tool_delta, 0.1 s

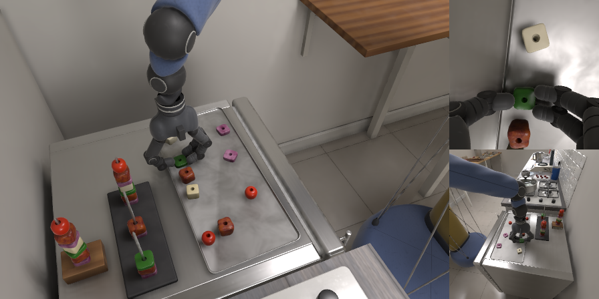R -120 688 584, 0 100 0, 88 0 47, 26, tips 0 -25 158, 15 23 160, -15 23 160. Camera 1548, -1 74 67, 100 1 0

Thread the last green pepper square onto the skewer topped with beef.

R500499498500500500485t500502499i500497499m500497499
